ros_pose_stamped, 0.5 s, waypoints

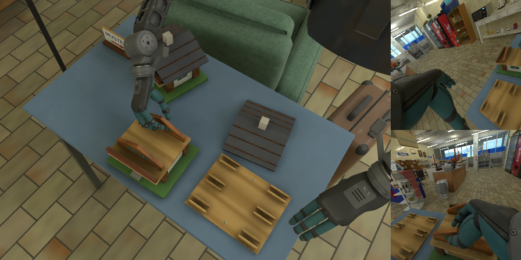R 520 -352 136, -2 65 -76, 100 5 2, 23, tips 16 27 125, 21 65 127, 3 65 125, -13 63 122. L 577 103 307, 3 -8 -100, -90 44 -6, 96, tips 15 12 123, 21 -106 124, 4 -106 125, -13 -107 122. Base. Camera 878 11 960, -41 -28 -87, -58 82 1
right_pose: {position: {x: 0.5196, y: -0.3518, z: 0.1360}, orientation: {x: -0.644, y: -0.682, z: -0.244, w: 0.247}}
right_gripper: {position: 0.0230}
right_thumb: {thumb_x: 0.0158, thumb_y: 0.0266, thumb_z: 0.1251}
right_index: {index_x: 0.0215, index_y: 0.0647, index_z: 0.1266}
right_middle: {middle_x: 0.0035, middle_y: 0.0646, middle_z: 0.1248}
right_ring: {ring_x: -0.0125, ring_y: 0.0632, ring_z: 0.1220}
left_pose: {position: {x: 0.5773, y: 0.1033, z: 0.3073}, orientation: {x: 0.528, y: -0.848, z: 0.042, w: 0.010}}
left_gripper: {position: 0.0960}
left_thumb: {thumb_x: 0.0150, thumb_y: 0.0120, thumb_z: 0.1231}
left_index: {index_x: 0.0211, index_y: -0.1056, index_z: 0.1242}
left_middle: {middle_x: 0.0040, middle_y: -0.1062, middle_z: 0.1253}
left_ring: {ring_x: -0.0126, ring_y: -0.1069, ring_z: 0.1215}
base: {forward: 0.0000, left: 0.0000, turn_left: 0.000}

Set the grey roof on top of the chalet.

right_pose: {position: {x: 0.5000, y: -0.3311, z: 0.1823}, orientation: {x: -0.563, y: -0.755, z: -0.207, w: 0.266}}
right_gripper: {position: 0.0528}
right_thumb: {thumb_x: 0.0148, thumb_y: 0.0125, thumb_z: 0.1250}
right_index: {index_x: 0.0214, index_y: 0.0809, index_z: 0.1248}
right_middle: {middle_x: 0.0035, middle_y: 0.0801, middle_z: 0.1248}
right_ring: {ring_x: -0.0126, ring_y: 0.0812, ring_z: 0.1218}
left_pose: {position: {x: 0.5773, y: 0.1031, z: 0.3074}, orientation: {x: 0.528, y: -0.848, z: 0.042, w: 0.010}}
base: {forward: -0.0002, left: 0.0000, turn_left: 0.000}
